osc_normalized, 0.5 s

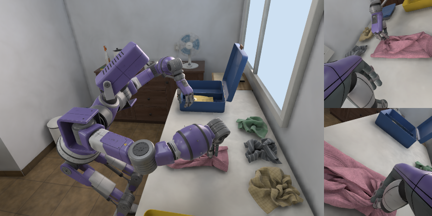R 619 -76 58, 1 -10 -99, -4 99 -10, 0, tips 12 41 124, 22 47 124, 3 51 127, -12 47 121. L 461 199 173, -11 9 -99, -78 61 14, 30, tips 15 -24 124, 21 -70 125, 4 -69 125, -12 -70 122. Base. Camera 589 -750 690, -23 84 -49, 97 22 -7

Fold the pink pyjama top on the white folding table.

[0.000, 0.083, -0.111, -0.132, -0.012, 0.226, 1.00, 0.000, 0.000, 0.000, 0.000, 0.000, 0.000, 0.000, 0.000, 0.000, 0.000, 0.000, 0.000, 0.000, 0.000, 0.000, 0.000, 0.000, 0.000, 0.37, 0.000, 0.000, 0.000, 0.000, 0.000, 0.000, 0.000, 0.000, 0.000, 0.000, 0.000, 0.000, 0.000, 0.000, 0.000]
